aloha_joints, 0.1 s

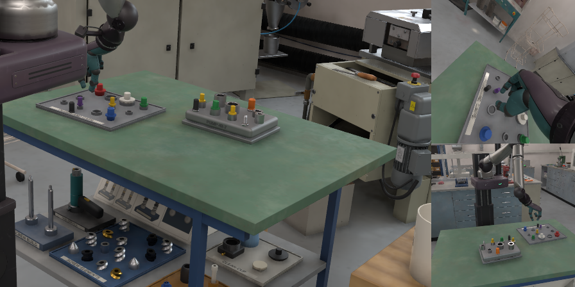R joints -30 63 -23 95 -82 -50 42, 519 216 86, 1 3 -100, 26 96 3, 10, tips 15 29 124, 15 64 125, 6 43 75, -10 40 66, -21 39 60. Torso joints 877. Base. Camera -863 -917 621, 82 44 -36, 49 -87 7
[-0.520, 1.100, -0.404, 1.661, -1.439, -0.874, 0.733, 0.10, 0.015, 0.029, 0.124, 0.015, 0.064, 0.125, 0.006, 0.043, 0.075, -0.010, 0.040, 0.066, -0.021, 0.039, 0.060, 0.877, 0.000, 0.000, 0.000]

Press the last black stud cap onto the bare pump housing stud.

[-0.577, 1.109, -0.360, 1.678, -1.366, -0.813, 0.711, 0.10, 0.015, 0.029, 0.124, 0.015, 0.064, 0.125, 0.006, 0.043, 0.075, -0.010, 0.040, 0.066, -0.021, 0.039, 0.060, 0.877, 0.000, 0.000, 0.000]
